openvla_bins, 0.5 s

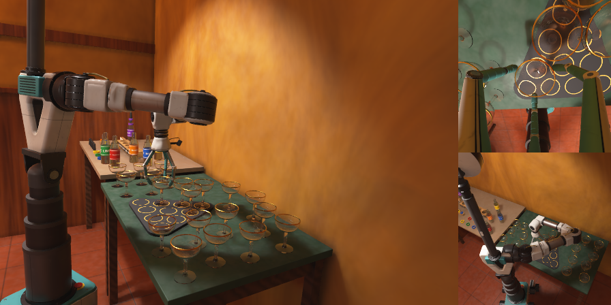R -299 127 1347, -4 96 26, -7 26 -96, 85, tips 0 -49 199, 43 25 199, -42 24 199. Base. Camera 534, 7 -98 -20

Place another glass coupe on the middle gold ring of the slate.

128 103 128 128 128 128 137 128 125 128 129 129 128 124 131 128 128 128 128
